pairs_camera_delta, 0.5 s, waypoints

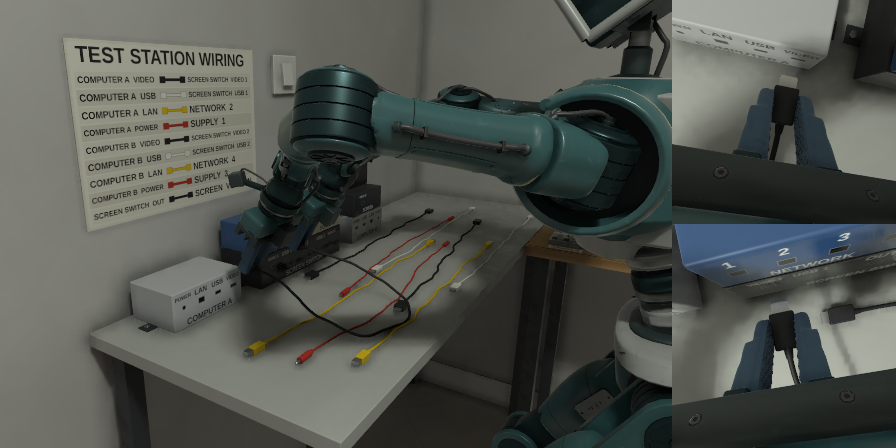R -76 35 1045, -43 76 49, 53 -23 82, 19. L -152 70 928, -42 76 49, 54 -22 81, 19. Base. Camera 420, 1 -96 -27

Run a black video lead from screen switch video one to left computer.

R: position x=-7 y=+20 z=+3 rotation rx=+0.0 ry=-0.1 rz=+0.6 grip=-19 | L: position x=-1 y=+16 z=+11 rotation rx=+0.6 ry=-0.2 rz=+0.4 grip=-19 | base forward=+0 left=+0 turn_left=+0.0
